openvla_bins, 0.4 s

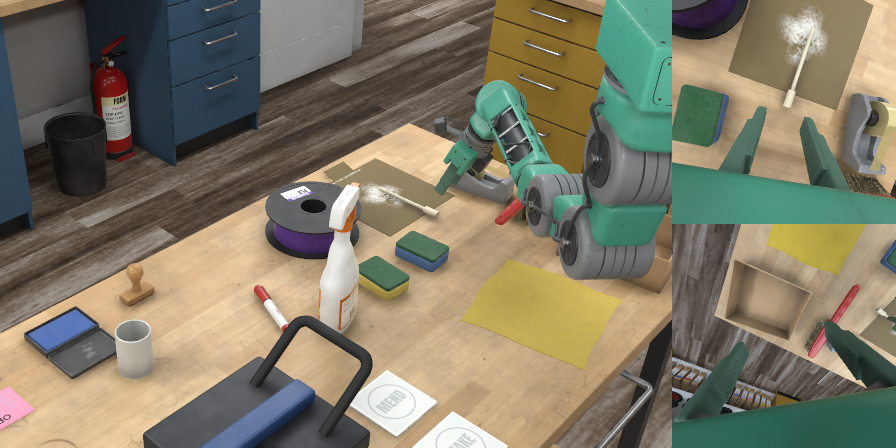R 559 -191 1749, -5 83 55, -100 -2 -6, 104. L 232 -80 1916, -36 61 71, 59 -44 68, 44. Base. Camera 1081, 5 -83 -55

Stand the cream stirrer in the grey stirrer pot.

128 128 128 128 128 128 255 124 137 144 126 138 137 109 128 128 128
